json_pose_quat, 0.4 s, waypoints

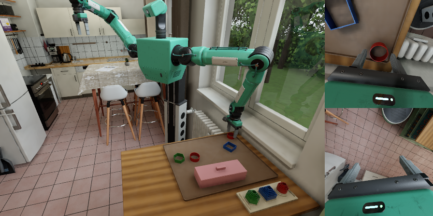R 396 -420 709, 0 0 -100, 0 100 0, 110. L -64 554 41, -1 0 -100, -55 -84 1, 64. Base. Camera 996 850 757, -66 -60 -45, -66 75 -2
{"right": {"position": [0.396, -0.420, 0.709], "rotation": [0.001, 0.000, -1.000, -0.001], "gripper": 0.110}, "left": {"position": [-0.064, 0.554, 0.041], "rotation": [0.002, 0.958, -0.286, -0.002], "gripper": 0.064}, "base": [0.000, 0.000, 0.000]}

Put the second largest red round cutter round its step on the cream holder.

{"right": {"position": [0.397, -0.419, 0.709]}, "left": {"position": [-0.064, 0.554, 0.026], "rotation": [0.003, 0.958, -0.286, -0.002]}}
